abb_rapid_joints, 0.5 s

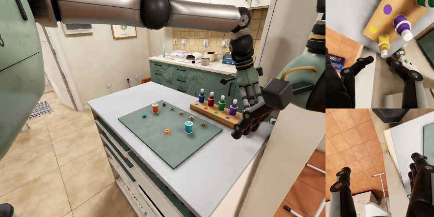R joints 122 40 -119 123 -71 16 80, 446 -192 244, 0 0 -100, 0 100 0, 126, tips 0 -75 145, 23 74 147, 0 74 147, -23 74 147. L joints 85 5 -95 30 -64 9 -17, 764 77 133, 23 -25 -94, 71 71 -1, 26, tips 0 23 144, 23 -102 130, 0 -21 146, -23 -102 130. Torso joints 864. Base. Camera 211 -253 422, 36 79 -49, 90 -44 -5
T_ROB_R: MoveAbsJ [121.7,40.0,-118.8,123.5,-70.7,15.7,80.0], vmax, fine, tool0;
T_ROB_R: g_MoveTo 126.1;
T_ROB_R: Set_thumb [0.0,-75.3,145.1];
T_ROB_R: Set_index [23.0,73.6,146.7];
T_ROB_R: Set_middle [0.0,73.6,146.7];
T_ROB_R: Set_ring [-23.0,73.6,146.7];
T_ROB_L: MoveAbsJ [84.8,5.0,-95.5,30.3,-63.8,9.3,-17.1], vmax, fine, tool0;
T_ROB_L: g_MoveTo 25.8;
T_ROB_L: Set_thumb [0.0,22.7,144.5];
T_ROB_L: Set_index [23.0,-101.7,129.9];
T_ROB_L: Set_middle [0.0,-20.8,146.5];
T_ROB_L: Set_ring [-23.0,-101.6,130.2];
Set_torso [863.6];
Set_base [0.0,0.0,0.0];

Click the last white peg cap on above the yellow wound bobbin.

T_ROB_R: MoveAbsJ [121.7,40.0,-118.8,123.4,-70.7,15.7,80.0], vmax, fine, tool0;
T_ROB_L: MoveAbsJ [84.2,7.5,-93.1,37.2,-64.2,5.4,-14.2], vmax, fine, tool0;
T_ROB_L: g_MoveTo 25.4;
T_ROB_L: Set_thumb [0.0,23.3,144.4];
T_ROB_L: Set_index [23.0,-102.4,129.2];
T_ROB_L: Set_middle [0.0,-20.3,146.4];
T_ROB_L: Set_ring [-23.0,-102.5,129.9];
Set_base [0.1,-0.1,0.0];
